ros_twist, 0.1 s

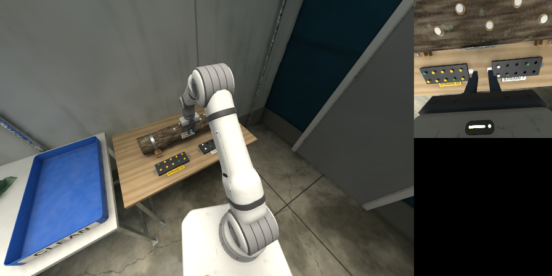R 630 140 162, 1 0 -100, 36 -93 0, 23. Camera 1 138 793, 66 -11 -75, -16 -99 0

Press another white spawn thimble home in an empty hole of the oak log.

twist: {linear: {x: -0.089, y: -0.168, z: -0.103}, angular: {x: 0.00, y: 0.00, z: 0.00}}
gripper: {position: 0.023}
